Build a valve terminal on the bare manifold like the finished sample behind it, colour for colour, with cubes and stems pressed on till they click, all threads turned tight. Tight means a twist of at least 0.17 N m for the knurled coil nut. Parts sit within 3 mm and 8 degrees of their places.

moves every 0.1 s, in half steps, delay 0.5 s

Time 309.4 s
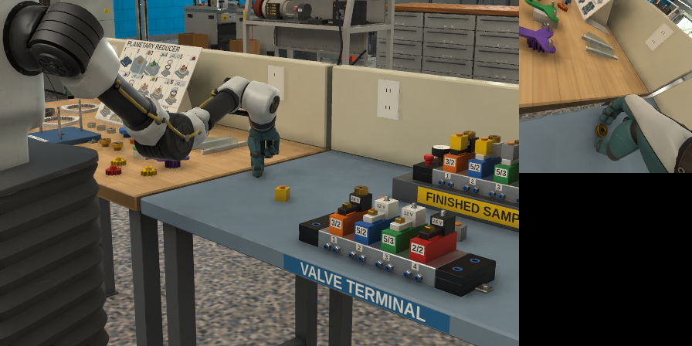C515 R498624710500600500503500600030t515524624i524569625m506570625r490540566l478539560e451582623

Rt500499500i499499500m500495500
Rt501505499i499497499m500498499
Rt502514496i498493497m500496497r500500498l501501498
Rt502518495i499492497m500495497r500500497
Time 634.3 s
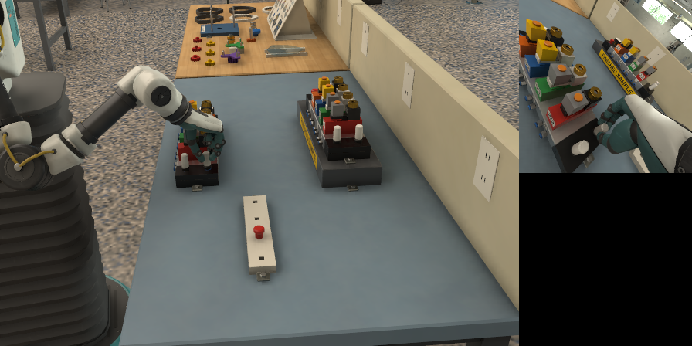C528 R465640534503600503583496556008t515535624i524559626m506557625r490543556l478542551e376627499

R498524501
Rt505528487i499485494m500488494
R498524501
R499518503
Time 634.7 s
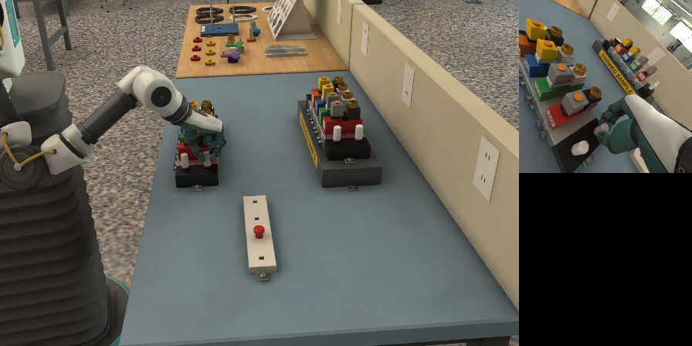C528 R466640534503600503583495556007t514536624i523559625m505556625r490543556l478542551e376627500

R499508503
R500500504
R500490504
R500486504
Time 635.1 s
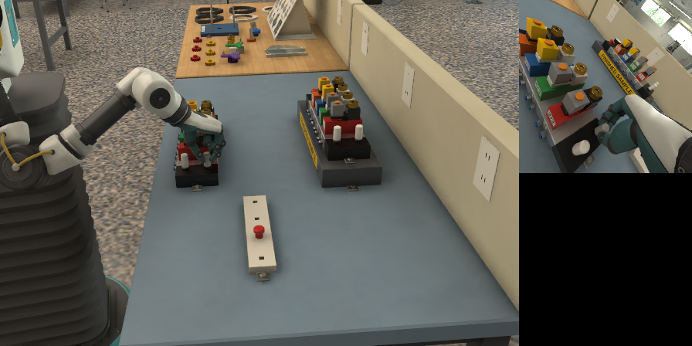C528 R465641534504600503582494556006t514536624i523559625m505556624r490543556l478542551e375628499

hold
R498488505
Rt503527488m501491495
hold
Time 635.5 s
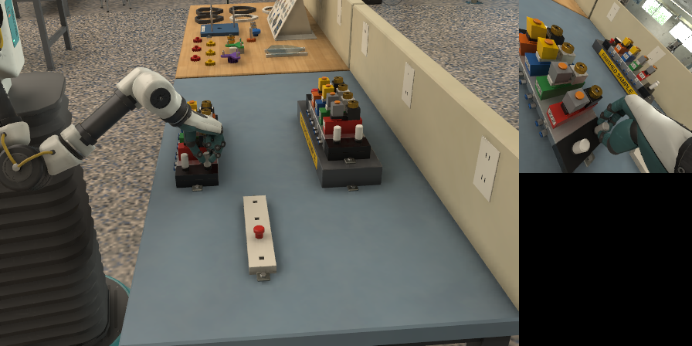C528 R465641533503600503583496556005t514537623i526559625m504555624r490543556l478542551e375627499

Rt502521492i496487496m500493497
Rt500507498i498495499m499498499
Rt499499500i500501500m499501500
Rt500497499i500503499m500503499
Rt500496499i500505499m500505499
Rt500493500i499506499m501509500r500498504l500498504
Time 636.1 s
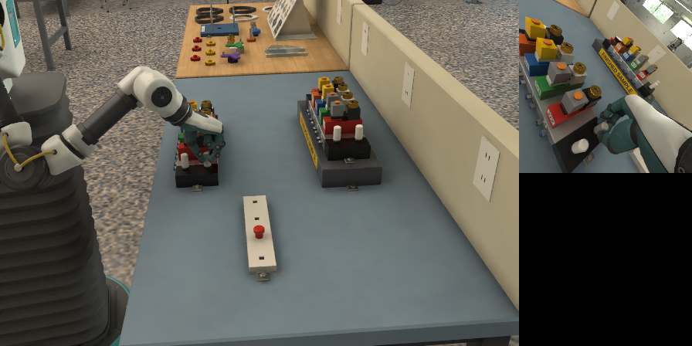C528 R466640533502600503583497556005t516537623i526560626m506554624r490543556l478542551e376627499

Rt501493501i499503500m501510501r500499503l500499503
Rt500496501m502507501r500498506l501498505
R500494500t500499501i499499500m501502501r500499504l500500503
R501474497r500500504l500500503
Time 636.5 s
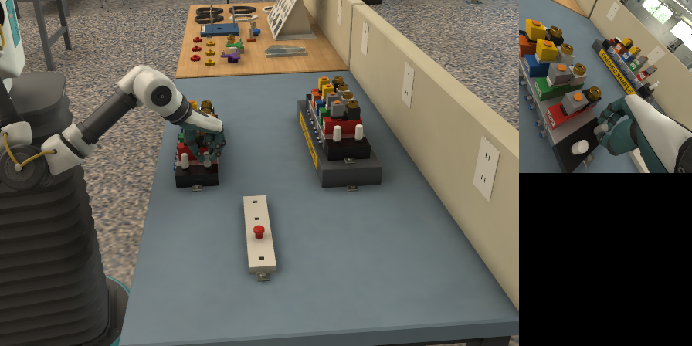C528 R465640534503600503583496556011t515534623i525562626m504557624r490543556l478542551e376627499

R504456489500502500500t500501500m500499500r500500502l500500502
R518464458500510500500r500500502
R534486427498518501500r500500502l501500501
R545498406498522501500r500500502l501500501
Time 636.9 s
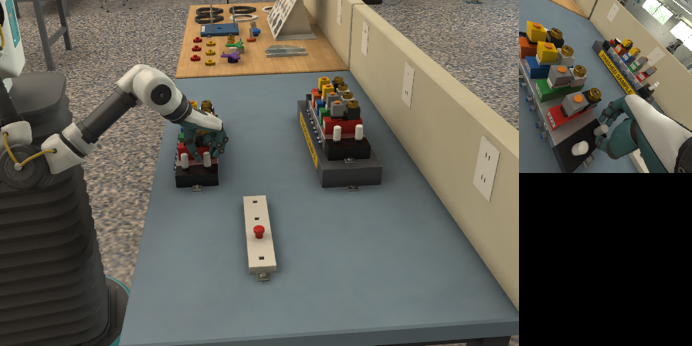C528 R465639534503600503583496556025t515527624i524566625m506567625r490541561l478540555e376627499

R545498404498524501500
R546496405498524501500r500499501l500499501
R545496406498522501500
R545498406498522501500
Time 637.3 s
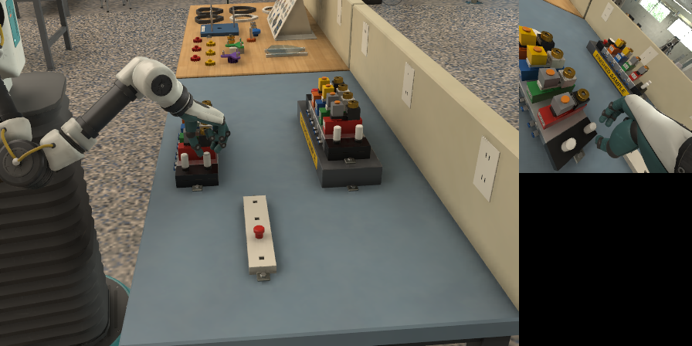C528 R468634528502600503585496552023t515528624i524566625m506566625r490541564l478540558e379623494

R545498404498522501500
R545498404498522501500
R545498404498524501500
R543498407497524499500
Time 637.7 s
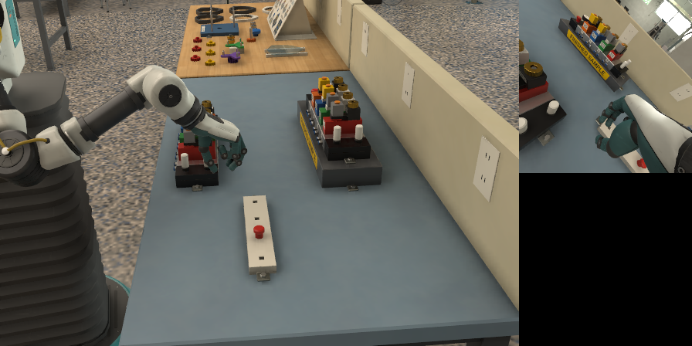C528 R478634508501600502593498538023t515528624i524566625m506566625r490540566l479539559e381614484

R538498416497520499500
R529496434498516501500
R521496455498512501500
R510496480
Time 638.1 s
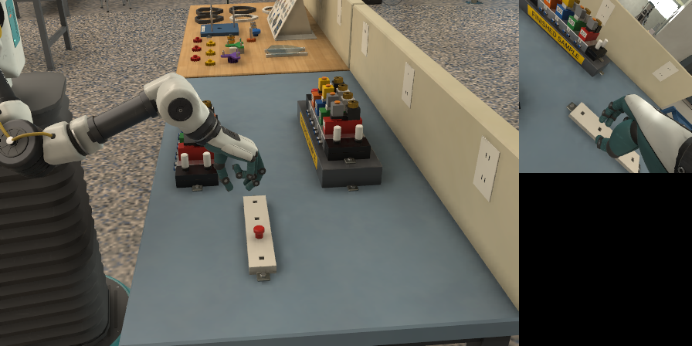C528 R488634487500600501597500523023t515528624i524566625m506566625r490540566l478539559e387608482

R502496495
hold
hold
hold
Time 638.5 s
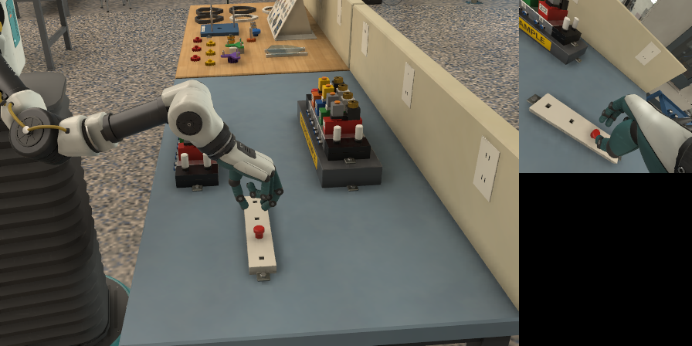C528 R496634471499600501600500509023t515528624i524566625m506566625r490540566l478539559e395603486

hold
R498494501
hold
hold
R496496502
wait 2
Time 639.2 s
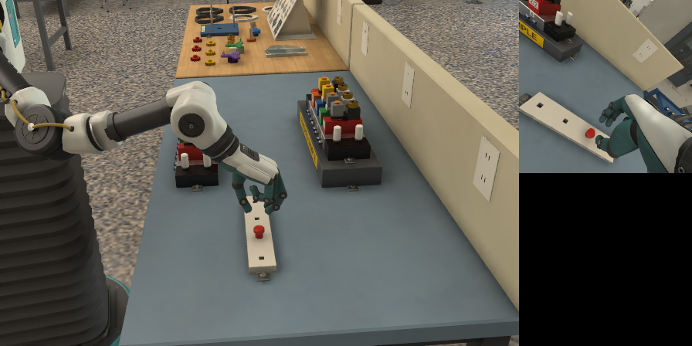C528 R497635469500600500600500508023t515528624i524566625m506566625r490540566l478539559e397602487

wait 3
R496512502t500493500i500507500m500507500
R497530504
R497542504t500494500
R497542504499500498500
R497536504
R497526504
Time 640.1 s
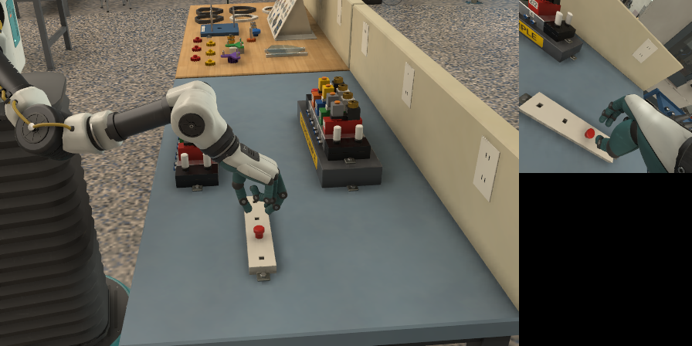C528 R497634469500600500600500508023t515528624i524566625m506566625r490540566l478539559e398602487

R496514502
hold
hold
hold
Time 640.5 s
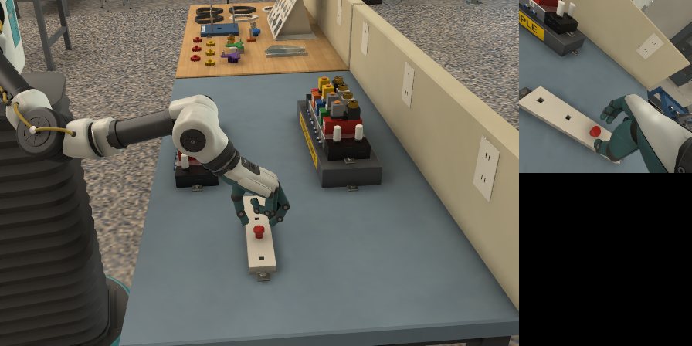C528 R497643469500600500600500508037t515521624i524572625m506573625r490540566l478539559e397604489

Rt500505500i500496500m500496500
hold
Rt500505500i500496500m500496500
Rt500504500i500496500m500496500
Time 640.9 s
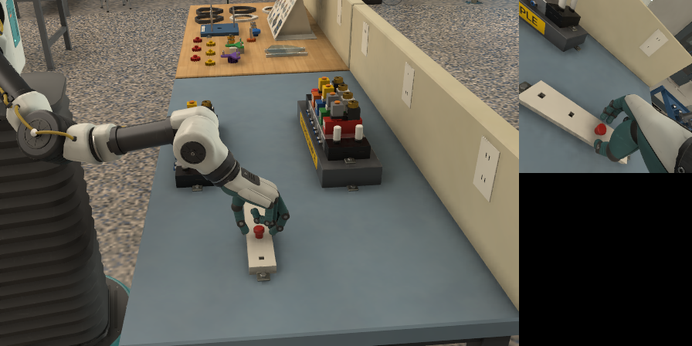C528 R497647469500600500600500508037t515521624i524573625m506573625r490540566l478539559e396606489

Rt500504500i500496500m500496500
Rt500504500i500495500m500496500
Rt500504500i500495500m500496500
Rt500504500i500495500m500496500
Rt500499500i499500500m500495500
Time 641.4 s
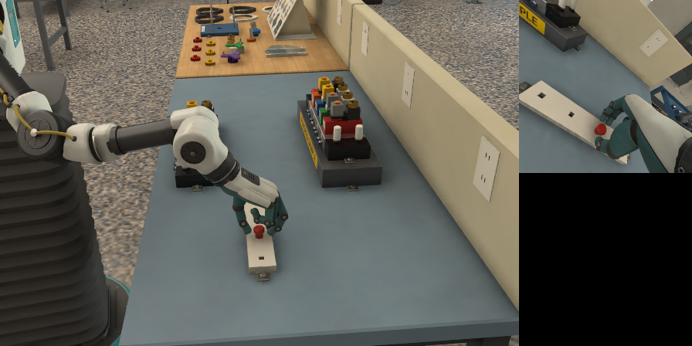C528 R497647469500600500600500508027t515526624i524568625m506569625r490540566l478539559e396606489

Ri500501500m500495500
Rm500495500
Rt501507498i500496499m500500499r500500499
Rt501513497i499494498m500498498r500500497l501501498
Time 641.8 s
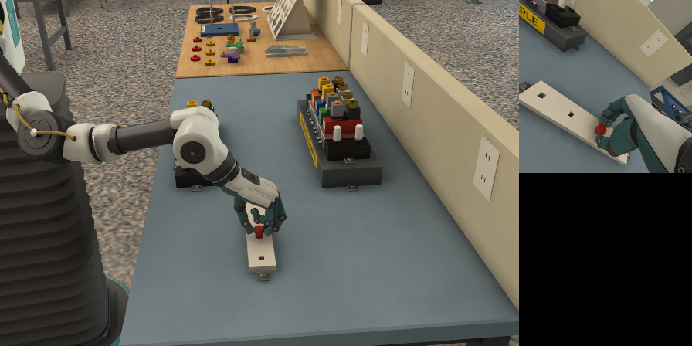C528 R497647469500600500600500508019t515530624i524563625m506564625r490540566l478539559e396606489

hold
Rt501512497i499494498m500495498r500500497l501500497
Rt501513496i499492498m500494497r500500497l500500498
Rt501514496i499491498r500500497l500500498
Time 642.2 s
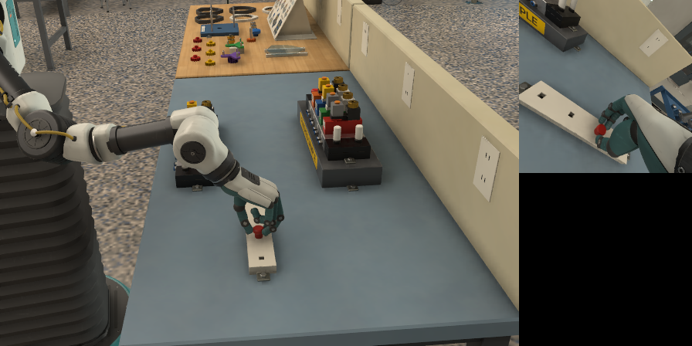C528 R497647469500600500600500508018t515528625i524563626m506559626r490540566l478539559e396606489

Rr500500497l500500498
Rr500500497l501501498
R496490502t502514496l500501498
R497468504r500501498l500501498
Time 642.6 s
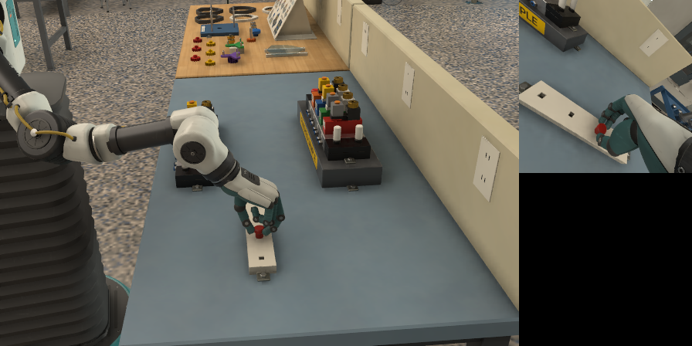C528 R497647469500600500600500508014t515532624i524562625m506560625r490540563l479540557e396606489

R494442507500498500500
R483428530500490500500r500501498l500501498
R467430557500480500500
R454446581500470500500t503515495r499501499
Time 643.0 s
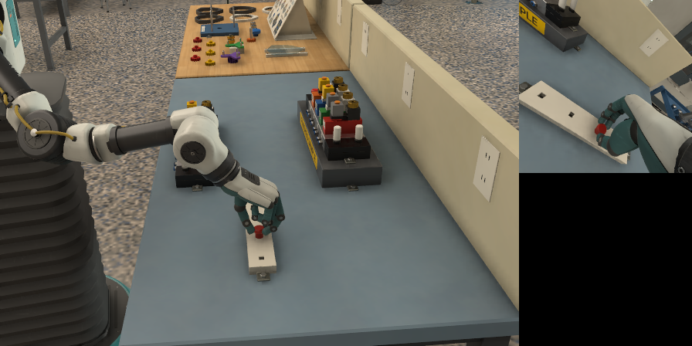C528 R497647469500600500600500508014t514532624i525562626m506560625r490540560l479540554e396606489

R447458595500464500500t503517494i498490496m499493497r499502499
R445466601501462502500t503519494i497489496m499492497
R446468602501462502500t503520493m499491496
R446468602503462501500
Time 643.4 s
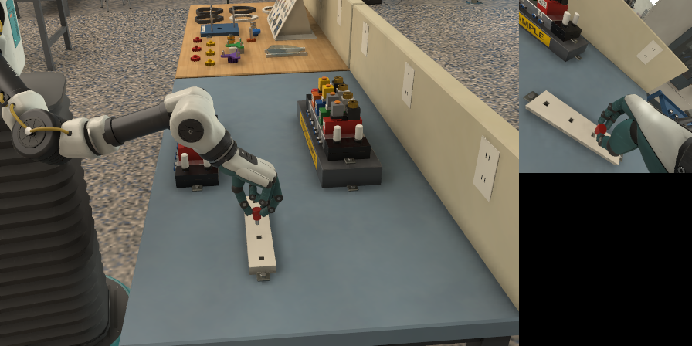C528 R495636473500600500599500512014t514532624i525562626m506560624r490541557l478541552e395604487

R446468602503462501500i498488496m500492497
R446466602501462502500
R446466602500462500500
R447466604502460499500
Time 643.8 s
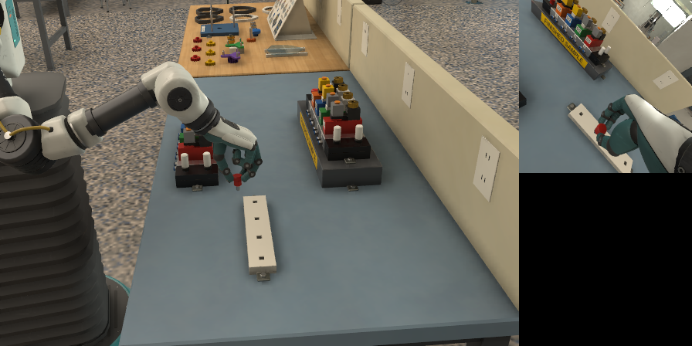C528 R485628492500600499593500536013t515532624i524562625m506559624r490543556l478542551e388605480

R449468603503460501500
R450468601501462502500
R453470593500466500500
R460474576500472500500
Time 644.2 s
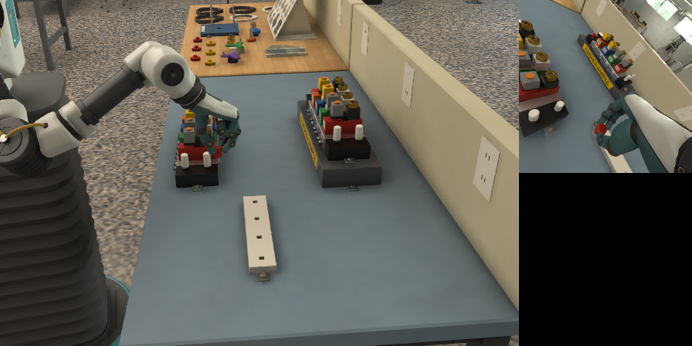C528 R474622512500600499580500559013t515532624i523562625m506559625r490543556l478542551e385606480

R472480553501480502500
R485488529501490502500t502516495i499490497m500494497
Rt502513496i499491497m500495498
hold
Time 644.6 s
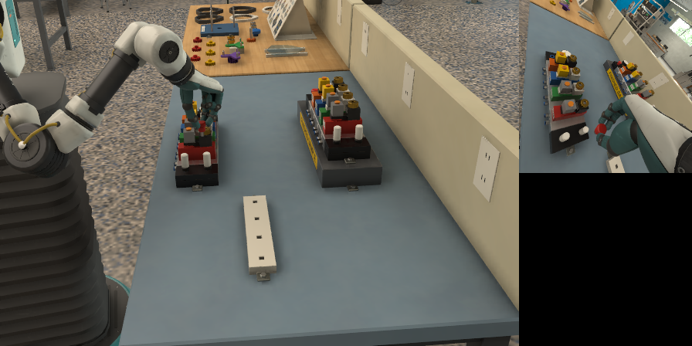C528 R464616533501600500561500579013t515532624i524562625m506559625r490543556l478542551e389612488

R498496501
hold
B499502504
B498509516
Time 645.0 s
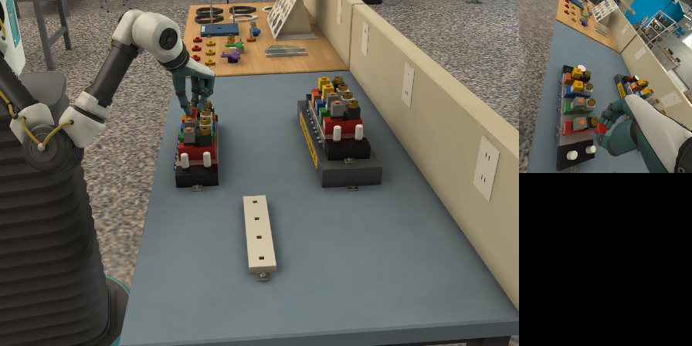C528 R459613542500600500551500586013t515532624i524562625m506559625r490543556l478542551e392616498

B495517533
B493525549
B491531560
B490535566
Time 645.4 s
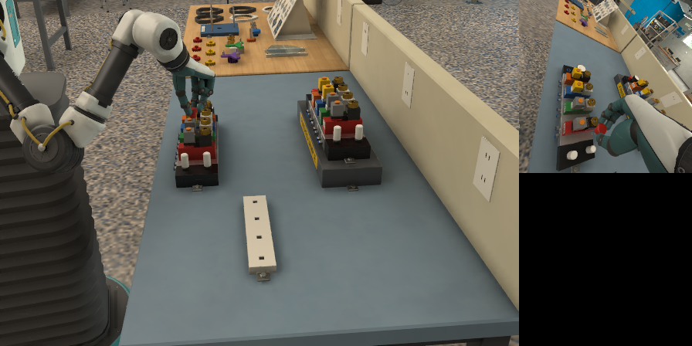C528 R459613542500600500551500586013t515532624i524562625m506559625r490543556l478542551e393616498

B490534564
B490531560
B492524548
B495518535
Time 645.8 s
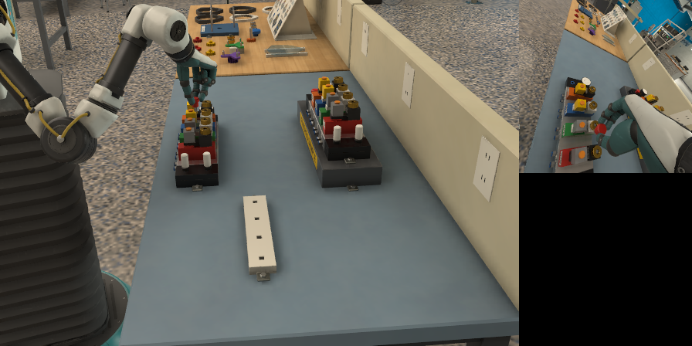C528 R458613564500600500541500591013t515532624i524562625m506559625r490543556l478542551e396617511

B498509518
hold
hold
hold
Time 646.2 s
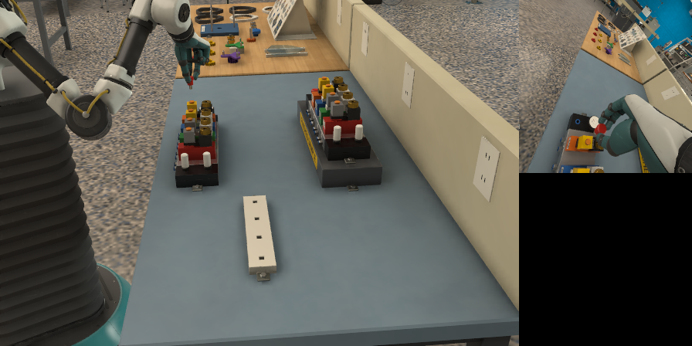C528 R450613598500600500526500597013t515532624i524562625m506559625r490543556l478542551e399616537

hold
hold
R495496503
hold
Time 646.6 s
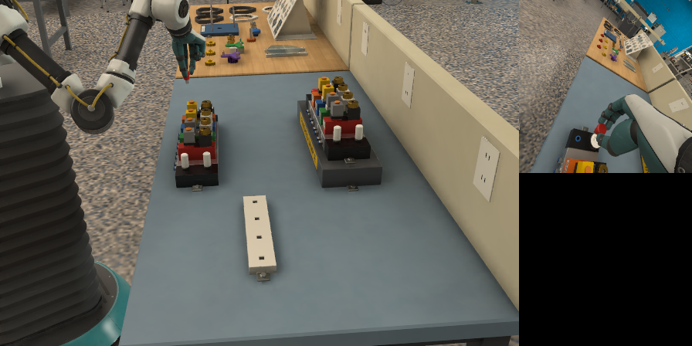C528 R447613610500600500519500598013t515532624i524562625m506559625r490543556l478542551e399616546

R499498498
hold
hold
R497520504
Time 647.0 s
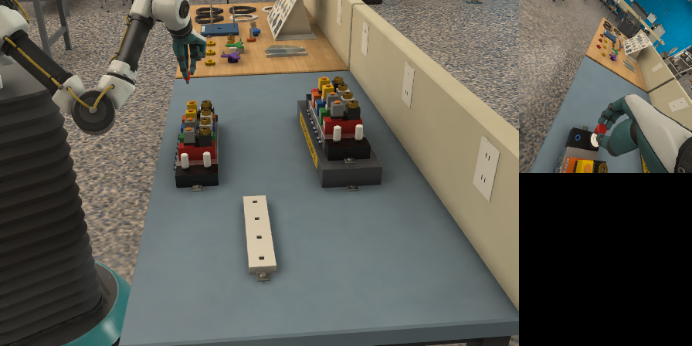C528 R447613610500600500519500598013t515532624i524562625m506559625r490543556l478542551e399616546

R495544504
R496560502
R496560502
R496560502502498499500
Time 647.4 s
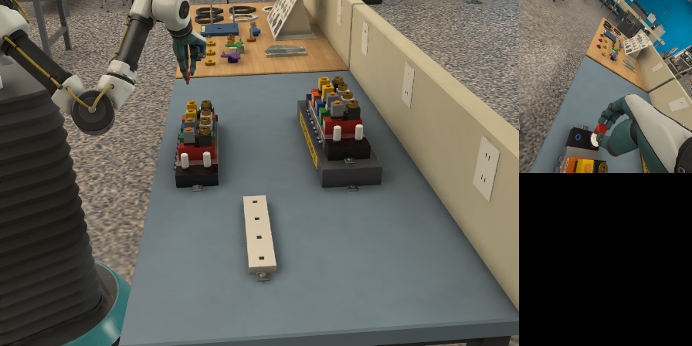C528 R447613609500600500519500598013t515532624i524562625m506559625r490543556l478542551e399616545

R497560504
R497554504
R496546502
R496532502
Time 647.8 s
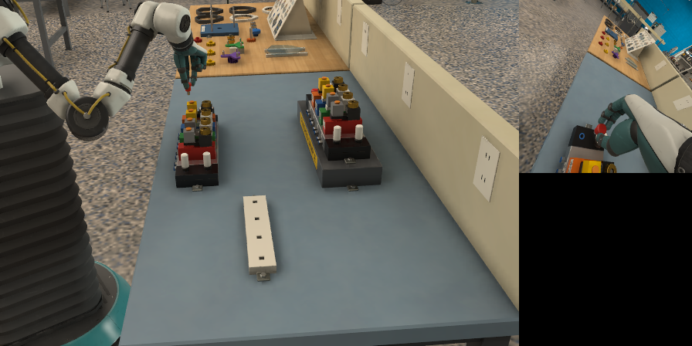C528 R447621610500600500519500598013t515532624i524562625m506559625r490543556l478542551e395620545

R496520502
R496514502
R498514501
R498514501
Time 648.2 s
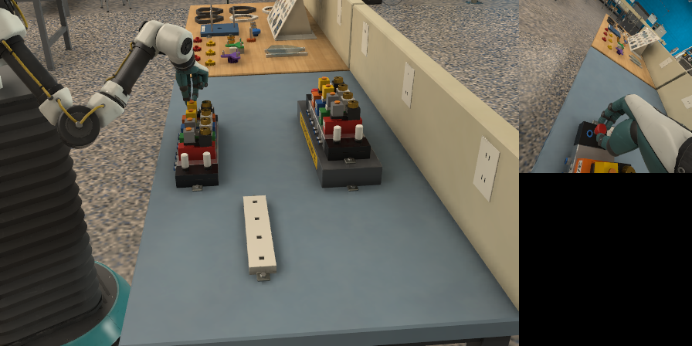C528 R447635610500600501518499598013t515532624i524562625m506559625r490543556l478542551e389625545

R498512501
R498508501
hold
Rt501514496i498490497
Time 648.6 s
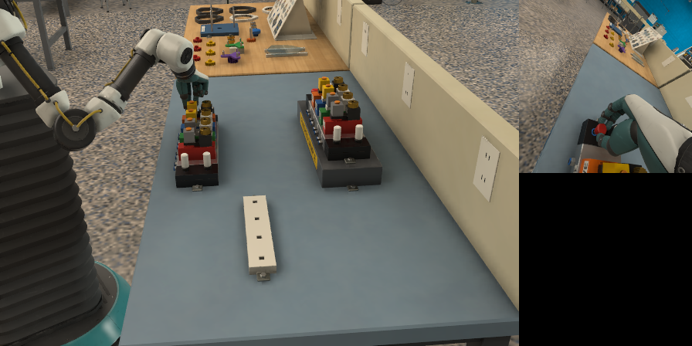C528 R446640610500600501518499598013t515532624i524562625m506559625r490543556l478542551e386627545

Rt502516495i498489496m500494497
Rt502518494i497488496m500493497
R498500501t503525490i497484494m500490495
R498506501t503527490m500489495
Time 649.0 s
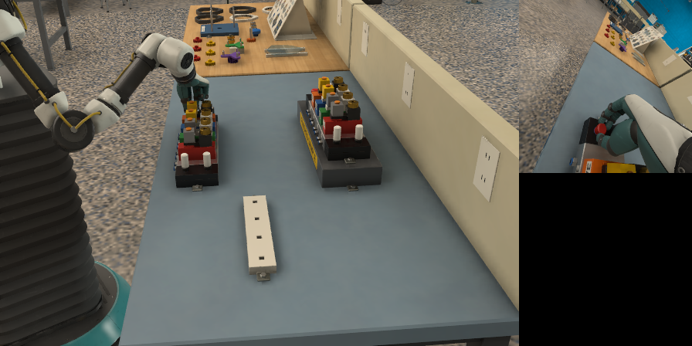C528 R446643610500600501518499598013t515532624i524562625m506559625r490543556l478542551e385628545

R498512501
R498516501t504527489
R498522501
R498524501
R497524499t504528488i497486495
R497524499
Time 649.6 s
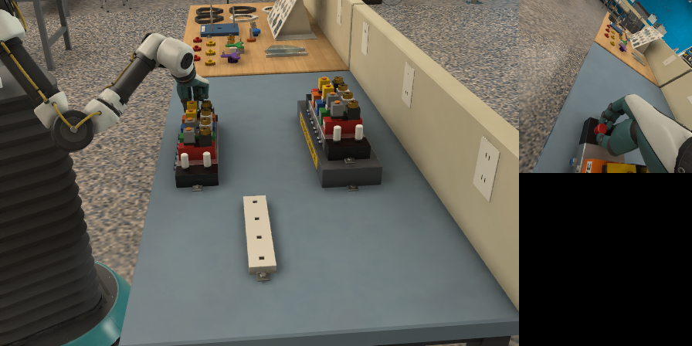C528 R446643610500600501518499598012t514532624i524561625m506559624r490543556l478542551e385628545

R498516501
R498508501
R498498501
R498490501
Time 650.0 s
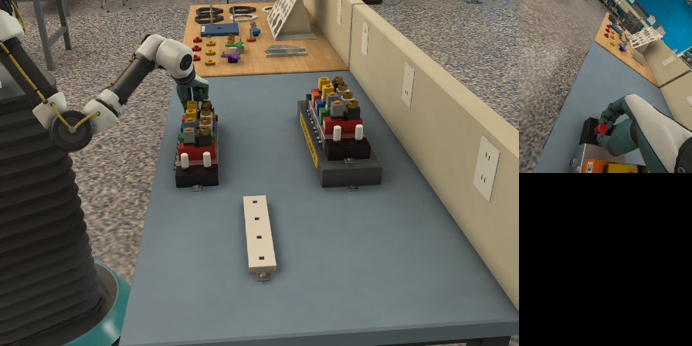C528 R446643610501600502518498598012t514532624i524561625m506558624r490543556l478542551e384628546

R498488501
R498488501t504525491i498487496m499490495
Rt504526490i498486495m499489495
Rt504527489i497485494m499488494
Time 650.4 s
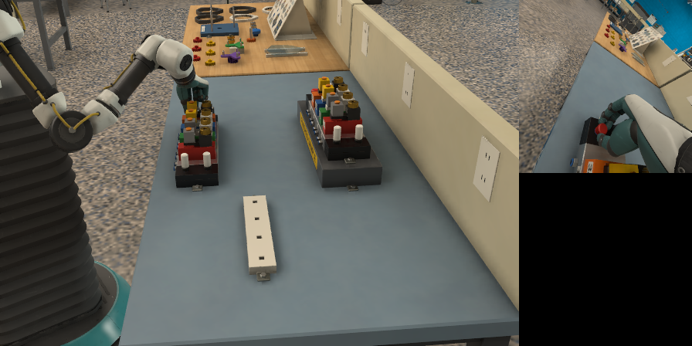C528 R446644610501600502518498598012t514532624i524561625m506558624r490543556l478542551e384628546

hold
Rt503521492i498489496m500491496
Rt501507498i500496499m501497499
Rt500499500i501501500m500501500
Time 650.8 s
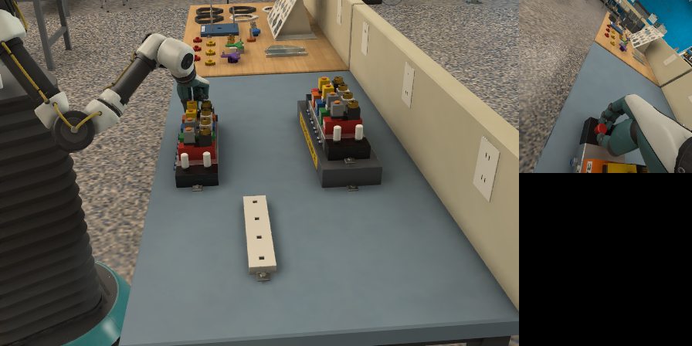C528 R446643610500600501518499598012t514533624i524562626m506559625r490543556l478542551e385628545

Rt500497500i500503500m500503500
Rt500496500i500505500m500505500
Rt501487500i499513500m500514500r500500503l501498502
Rt501489500i499510500r500499504l501497503
Rt501494500m501508500r500498507l500499504
Rr500499504l500499503
